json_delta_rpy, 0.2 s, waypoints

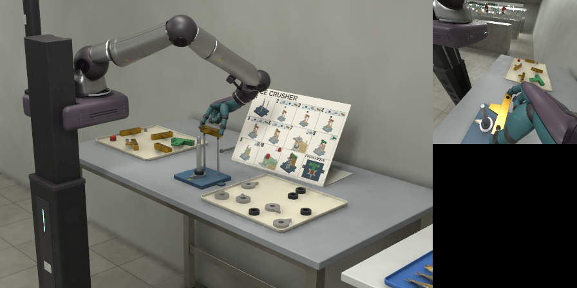R 374 -249 178, -51 2 -86, 3 100 0, 64, tips 15 -6 124, 15 101 125, 6 45 63, -10 43 56, -22 42 51. Base. Camera -1142 -1862 813, 66 69 -30, 72 -69 0

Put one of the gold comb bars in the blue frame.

{"arm": {"position": {"x": 0.0, "y": 0.0, "z": -6.0}, "grip": 0.50, "thumb": {"thumb_x": 2.0, "thumb_y": 33.6, "thumb_z": 0.6}, "index": {"index_x": 1.3, "index_y": -31.9, "index_z": 2.8}, "middle": {"middle_x": 0.0, "middle_y": -0.2, "middle_z": 0.4}, "ring": {"ring_x": -0.1, "ring_y": 0.2, "ring_z": -0.4}, "little": {"little_x": 0.4, "little_y": 0.1, "little_z": 0.2}}, "base": {"forward": 0.2, "left": 0.6, "turn_left": 0.0}}
